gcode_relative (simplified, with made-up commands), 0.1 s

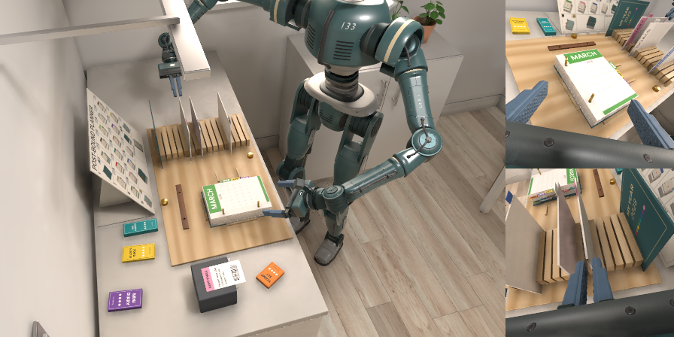R 405 -470 163, 42 66 -62, 85 -53 0, 9. L 548 146 149, 24 -85 -46, -95 -30 7, 110. Base. Camera 1266 677 1199, -53 -46 -72, -67 74 2

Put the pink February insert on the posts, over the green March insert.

T1 G91 G1 X2.6 Y5.6 Z-6.0 A0.0 B0.0 C0.0 S9.6
